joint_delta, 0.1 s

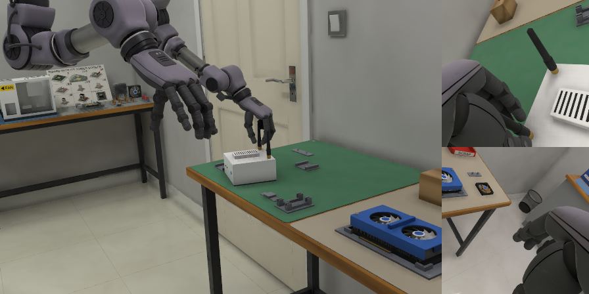R joints -14 8 119 5 -68 4, 400 -300 303, 0 0 -100, 100 0 0, 96, tips 15 -12 123, 26 105 124, 5 106 125, -16 106 122, -40 102 103. L joints -37 11 92 5 -19 9, 207 343 102, -1 -1 -100, -100 -6 1, 17, tips 15 -31 125, 22 -63 125, 5 -62 125, -11 -40 66, -27 -38 59. Torso joints 764. Base. Camera 885 -922 475, -53 81 -26, 85 53 -7

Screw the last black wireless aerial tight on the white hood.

Rt500500500 L504466447181516881500t500500500i500500500m500499500r500500499l499500500 B500500500
